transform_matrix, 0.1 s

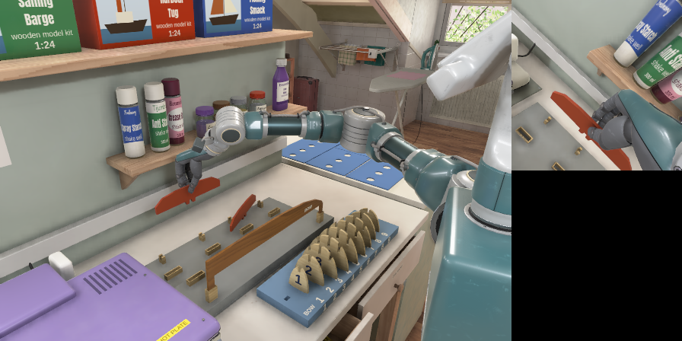R 711 -218 217, 8 5 -99, 100 -3 8, 0, tips 16 40 124, 21 57 126, 4 53 125, -13 49 121, -28 59 109. Base. Camera 146 503 686, 41 -81 -42, -89 -45 0
matrix: 0.023 0.996 0.085 0.711 0.998 -0.027 0.055 -0.218 0.057 0.084 -0.995 0.217; gripper: 0.000; thumb: 0.016 0.040 0.124; index: 0.021 0.057 0.126; middle: 0.004 0.053 0.125; ring: -0.013 0.049 0.121; little: -0.028 0.059 0.109
base: 0.000 0.000 0.000

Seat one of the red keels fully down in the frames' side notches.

matrix: 0.022 0.996 0.081 0.661 0.998 -0.027 0.056 -0.241 0.058 0.080 -0.995 0.221; thumb: 0.017 0.061 0.115; index: 0.020 0.046 0.122; middle: 0.004 0.048 0.122; ring: -0.012 0.046 0.120; little: -0.027 0.059 0.109
